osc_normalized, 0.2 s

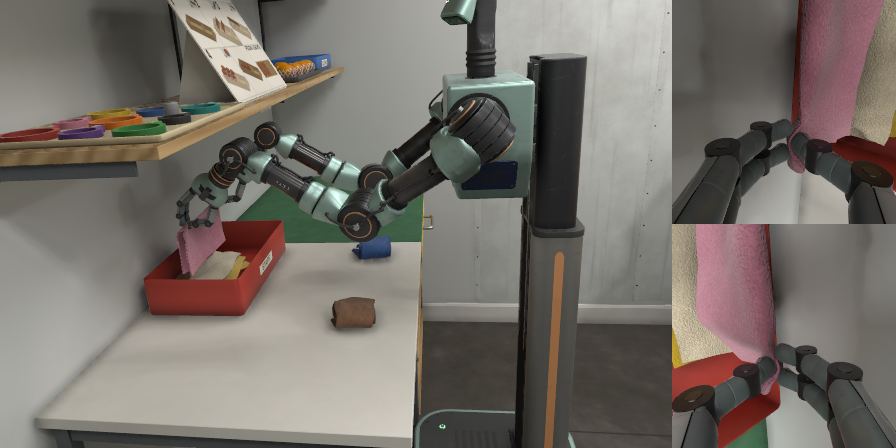R 766 -114 228, 71 11 -70, 70 0 71, 0, tips 0 -16 144, 12 0 146, -12 0 145. L 766 87 228, 71 -11 -70, -70 0 -71, 0, tips 0 14 144, 12 -1 147, -12 -1 146. Base. Camera 174 1293 630, 17 -93 -32, -99 -15 -7

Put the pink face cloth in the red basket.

[-0.099, -0.012, -0.065, -0.009, 0.122, -0.002, 1.00, 0.000, 0.000, 0.000, 0.000, 0.000, 0.000, 0.000, 0.000, 0.000, -0.096, -0.007, -0.066, 0.009, 0.125, 0.014, 1.00, 0.000, 0.000, 0.000, 0.000, 0.000, 0.000, 0.000, 0.000, 0.000, 0.000, 0.000, 0.000]
